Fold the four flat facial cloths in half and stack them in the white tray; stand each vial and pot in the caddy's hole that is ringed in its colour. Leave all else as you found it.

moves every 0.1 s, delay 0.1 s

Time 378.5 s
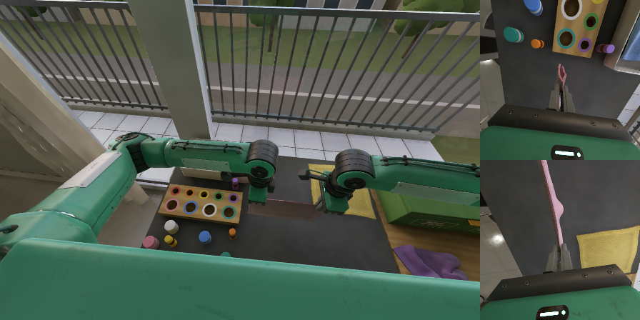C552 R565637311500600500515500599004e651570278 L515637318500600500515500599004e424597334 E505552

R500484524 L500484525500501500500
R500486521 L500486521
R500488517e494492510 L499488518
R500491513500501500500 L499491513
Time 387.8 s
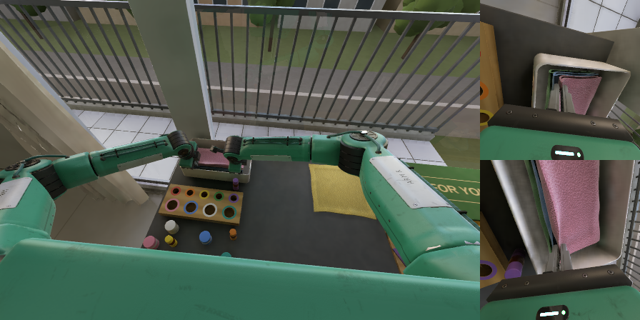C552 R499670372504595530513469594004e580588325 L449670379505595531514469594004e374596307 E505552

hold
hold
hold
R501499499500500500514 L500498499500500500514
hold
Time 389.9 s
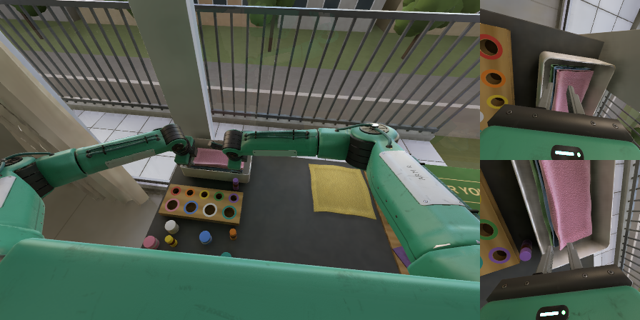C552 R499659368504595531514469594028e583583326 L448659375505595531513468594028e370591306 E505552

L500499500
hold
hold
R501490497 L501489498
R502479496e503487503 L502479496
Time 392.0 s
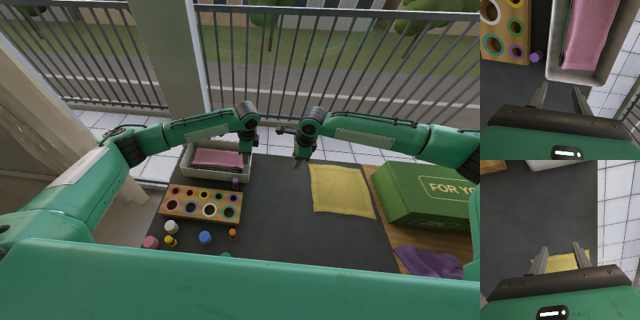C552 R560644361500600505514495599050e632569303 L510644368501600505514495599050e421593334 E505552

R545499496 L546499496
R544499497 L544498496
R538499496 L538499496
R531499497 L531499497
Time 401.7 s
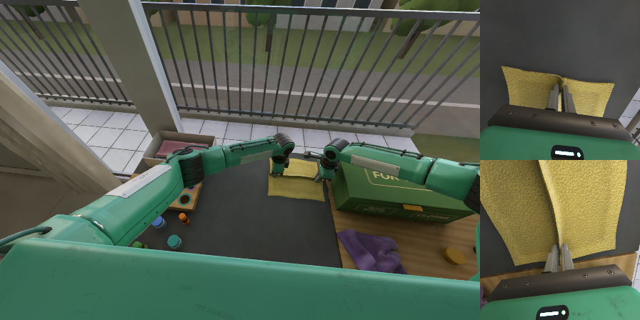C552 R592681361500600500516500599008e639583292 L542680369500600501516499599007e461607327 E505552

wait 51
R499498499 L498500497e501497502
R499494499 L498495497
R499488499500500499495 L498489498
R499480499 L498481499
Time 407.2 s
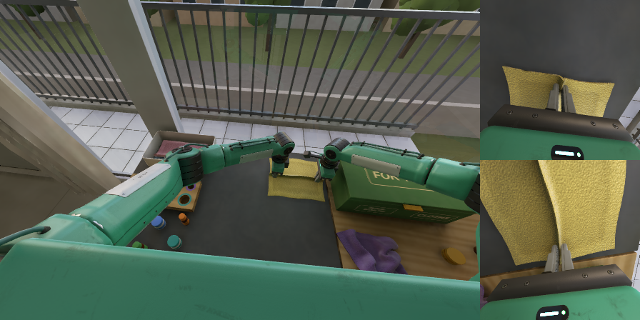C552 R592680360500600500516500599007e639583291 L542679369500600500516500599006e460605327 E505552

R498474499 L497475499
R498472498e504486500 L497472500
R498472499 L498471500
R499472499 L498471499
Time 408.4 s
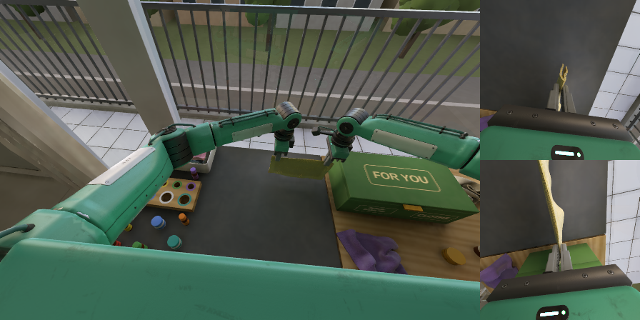C552 R590646360500600500517500599004e644568288 L540646369501600500516500599006e452593335 E505552

R480480503 L479480503
R477482504 L476483504
R476484504 L475485504
R476485504 L475485504
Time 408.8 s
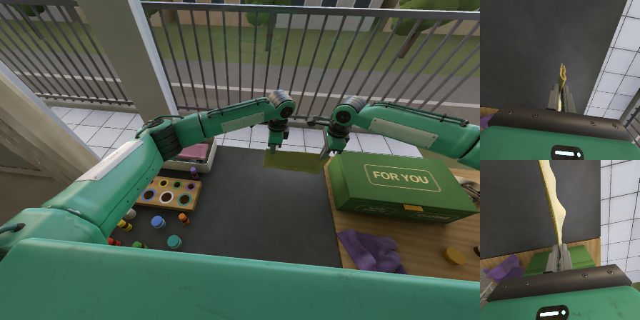C552 R582637362500600500516500599004e642565292 L532637370501600500516500599006e444589337 E505552

R476486504 L475486504
R476486504e486495516 L475486504
R478487503e487494515 L478488504
R482489502e489496512 L482489503
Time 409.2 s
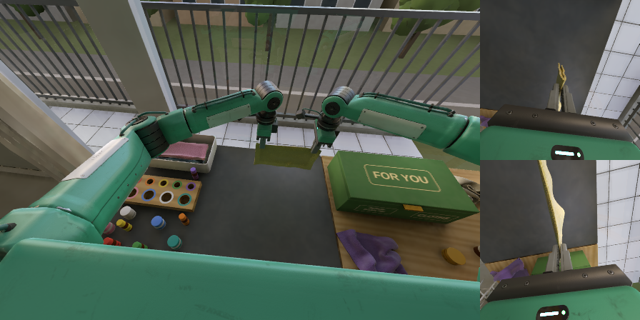C552 R572631364500600500516500599004e637564299 L522631372501600500516500599006e435587338 E505552

R487492502e491500509 L486492502
R491494501e493498507 L490493501
R495498499 L494498500
hold
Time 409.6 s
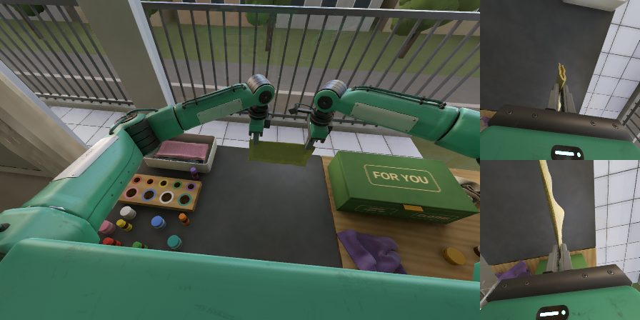C552 R566628365500600500516500599004e634562302 L516628374501600500516500599006e430585338 E505552

L499499499
hold
hold
hold
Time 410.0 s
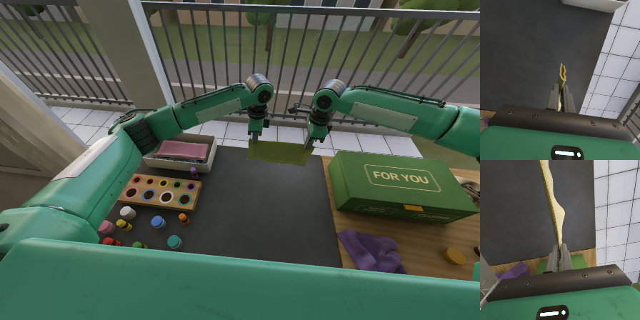C552 R566627365500600500516500599004e633561302 L516627374501600499516500599006e430585338 E505552

B501507500
B503520500
L496499500501500500500 B505534500
B507546500
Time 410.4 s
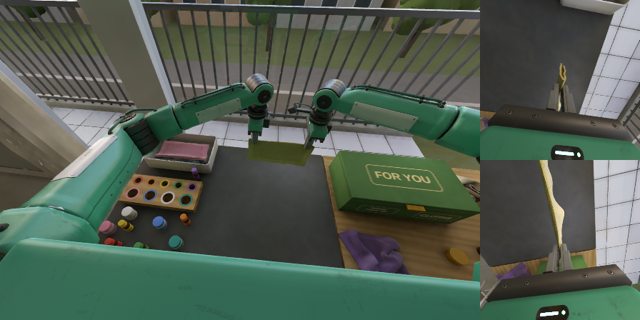C552 R565628366499600500516500599004e631561303 L515627374500600500516500599006e428585339 E505552

R496498500 B508555501
B508559501
L500499498 B508559501
B508556500
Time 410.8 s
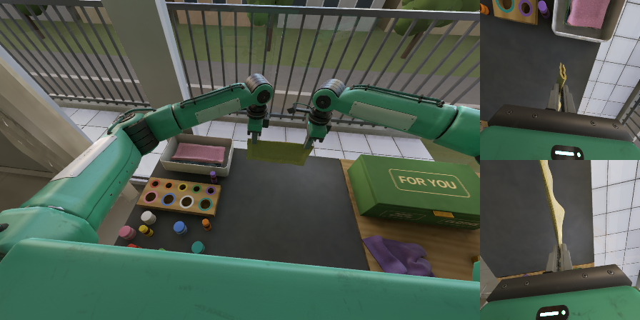C552 R566627366500600500516500599004e633561302 L516627374501600500516500599006e430585338 E505552

B507550500
B506540501
B504528501
B502513500
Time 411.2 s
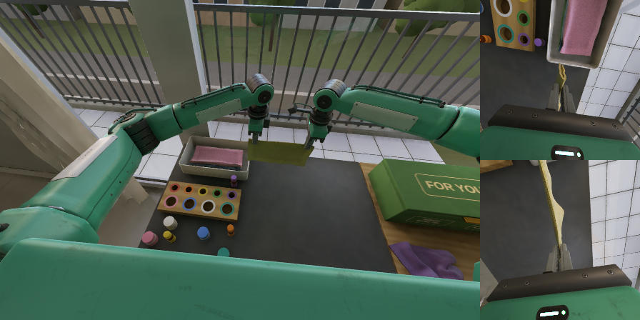C552 R566627365500600500516500599004e634561302 L516627374501600500516500599006e431585338 E505552

hold
hold
hold
hold
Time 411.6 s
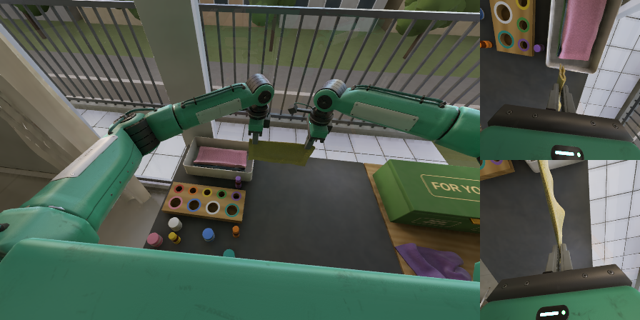C552 R566627366500600500516500599004e633561302 L516627374500600500516500599006e429585338 E505552

hold
hold
hold
R500499499
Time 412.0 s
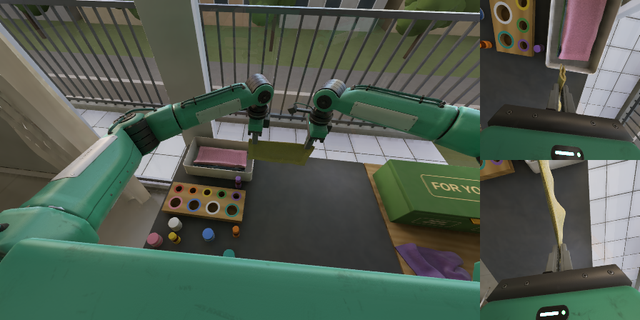C552 R566627366500600500516500599004e634561302 L516627374500600500516500599006e430585338 E505552

hold
hold
hold
hold
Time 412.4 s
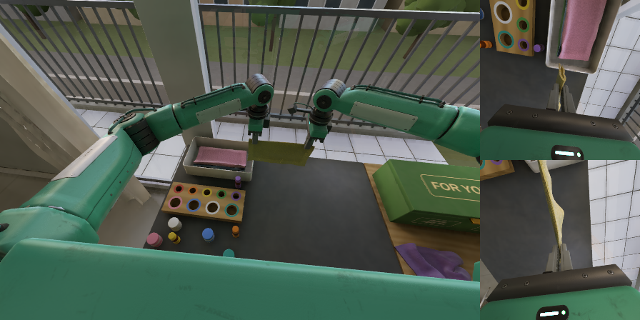C552 R566627366500600500516500599004e633561302 L516627374500600500516500599006e430585338 E505552

hold
hold
hold
hold
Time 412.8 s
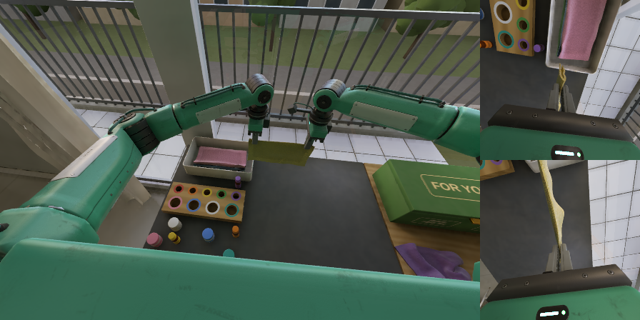C552 R566627366500600500516500599004e633561302 L516627374500600500516500599006e430585338 E505552

hold
hold
hold
R495499501 L494499502
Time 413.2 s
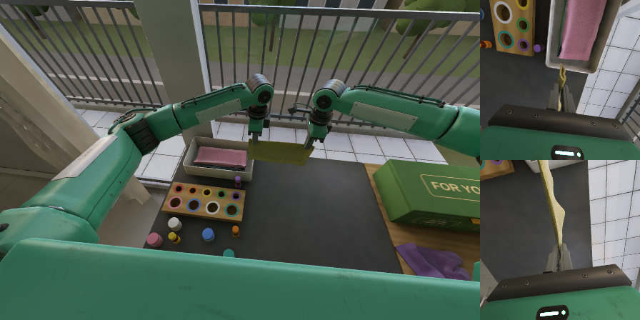C552 R566627366500600500516500599004e633561302 L516627374500600500516500599006e430585338 E505552

R490499504501500500500 L489499504501500500500
R484499508 L484499507
R479499510502500499500 L479499510502500500500
R474499513502500499500 L474499514502500499500
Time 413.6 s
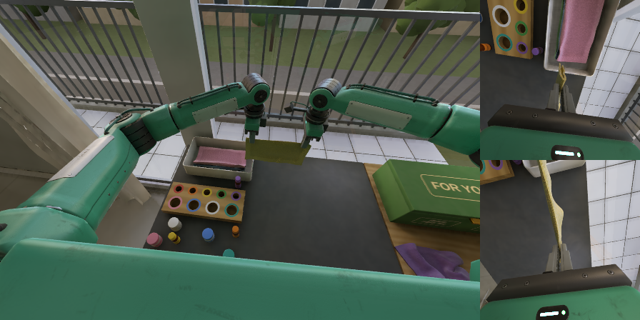C552 R562627368500600501516499599004e630562305 L512627376500600501516499599006e427585338 E505552

R470498515503499499500 L470499515503500499500
R469498517503499499500 L468500516503499500500
R468499517503500500500e471500520 L468499517503499500500
R469499517503500500500e470499519 L468499517
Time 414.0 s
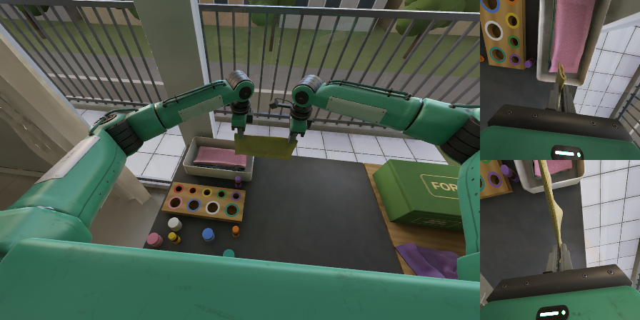C552 R550627375501600504516496599004e621562313 L500627383501600505515495599006e418584336 E505552

R469498516503500500500 L468499516503500500500
R469499516503500500500 L468499516503500500500
R469500516504500499500 L469500516503500500500
R469499517504499499500 L469499517503499500500
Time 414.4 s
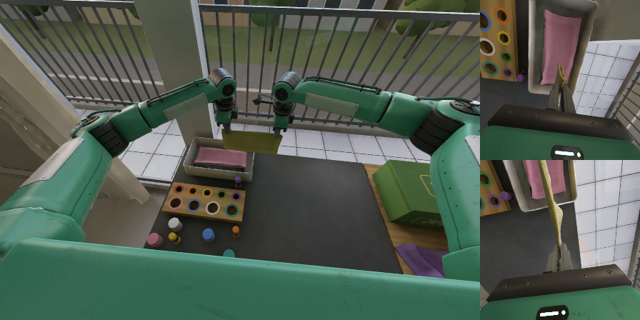C552 R537628382501600507516493598004e609563320 L487628390502600508515492598006e408584334 E505552

R469498517503499500500 L469499516503499500500
R469498517503500500500e465500513 L469499516503500499500
R469498517503500500500e465499511 L469499516503500499500e484496495
R469499516503500500500e464501510 L469499517
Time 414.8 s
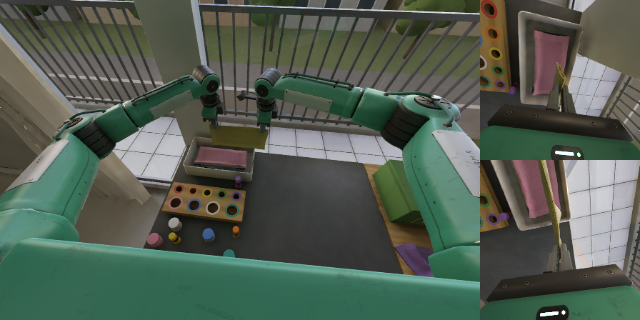C552 R524628390502599511515489598004e595563326 L473628398502599512514488598006e401583331 E505552

R470501515 L470500516
R474506514 L474506513501500500500
R479512512 L478512511
R486517507 L485517508
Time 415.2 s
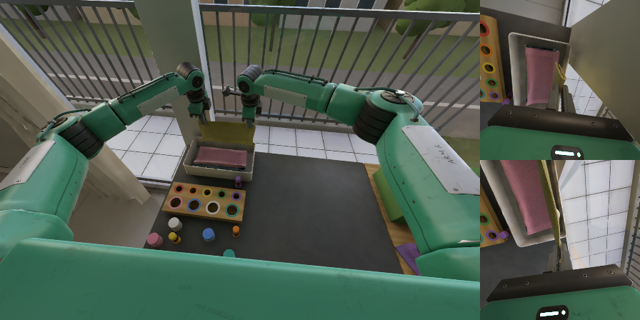C552 R511629397502599513515487598004e580564330 L461629405503599514514486598006e395581329 E505552

R493519503 L493519504
R498519501 L498518501
R500517500 L500516500
R500514499 L501514499
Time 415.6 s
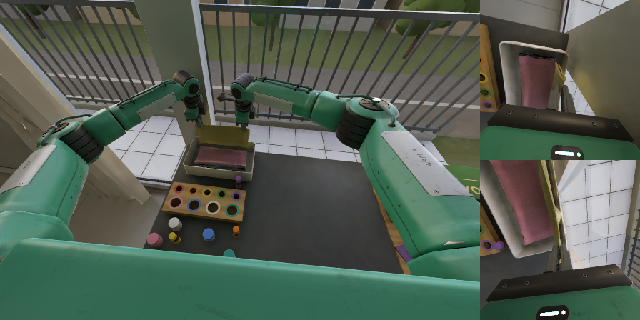C552 R506637400502599513515486598004e573569330 L456637407503599514514486598006e395584328 E505552

R501511499 L501512499
R501508499 L501508499
R501505499 L500505499
R501502499
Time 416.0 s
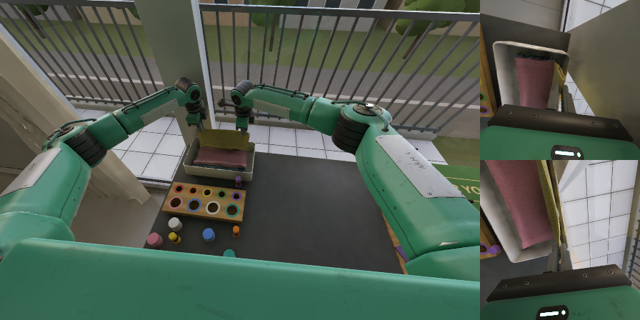C552 R506642400502599513515486598004e572572329 L456643408503599514514486598006e395587327 E505552

hold
hold
hold
L501499499
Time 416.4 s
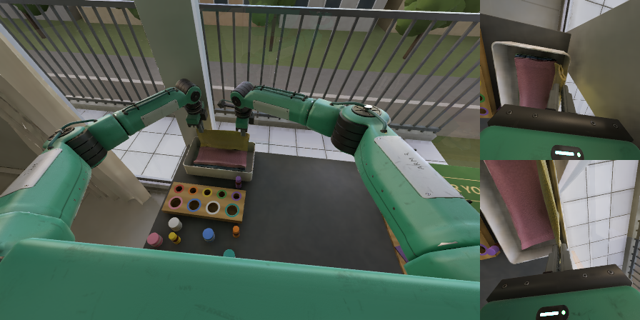C552 R506643400502599514515486598004e572573329 L456643408503599514514486598006e395587327 E505552

hold
R503499498 L502499498
hold
hold
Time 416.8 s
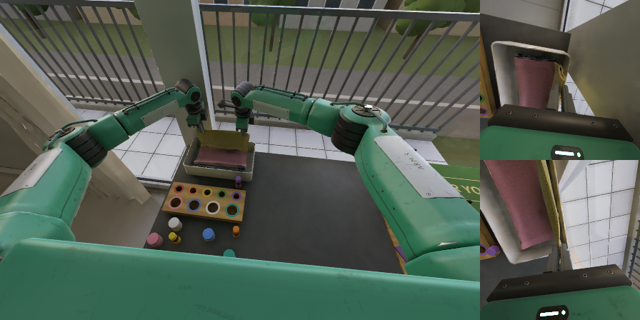C552 R507643400502599514515486598004e573573329 L456644408503599514514486598006e395587327 E505552

hold
hold
R501501499501500500500 L500502499
R501505498502500499500e497501500 L500505498501500500500
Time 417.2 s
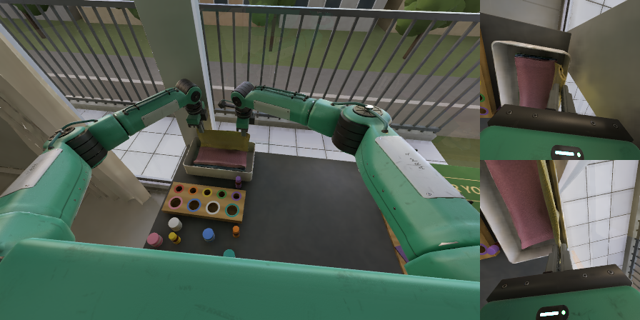C552 R507643400502599514515486598004e573573329 L456644407503599514514486598006e395587327 E505552

R500508495503500499500e499502500 L501508495502500500500
R500509493503499500500e503504499 L500509492503500500500
R500509490503500500500 L499508490503500500500
R499507489503500500500 L499507489503500500500
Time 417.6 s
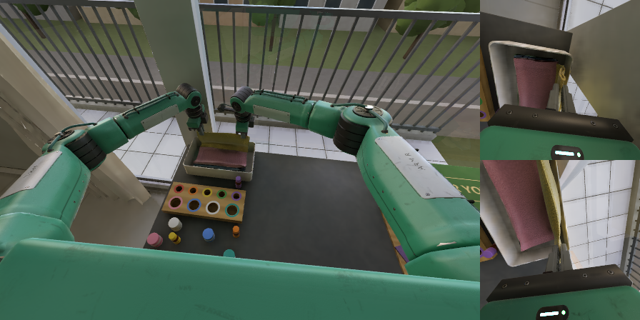C552 R507647399503599517515483597004e574573329 L456647406503599516514483598006e394589325 E505552

R499506488503500500500 L499506488503500500500
R500506488503500500500 L499507488
R500507488 L499507489502500499500
R499508489502500500500 L499507489503499499500
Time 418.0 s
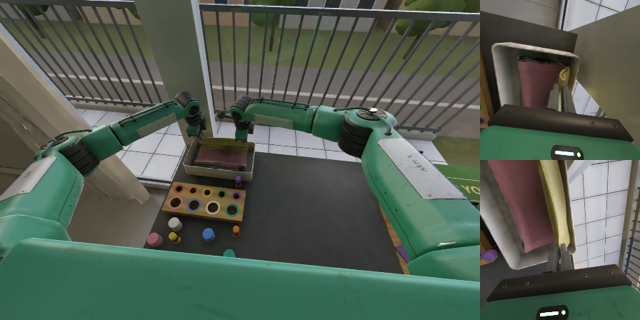C552 R506650394503598521515479597004e577575329 L456651402503598520515480597006e390591322 E505552

R499508490503500499500 L499507489503500500500
R500508489503500499500 L499508490503500500500e494502495
R500508489503500500500 L499508490503500500500
R500509490503500500500 L500508490502500500500
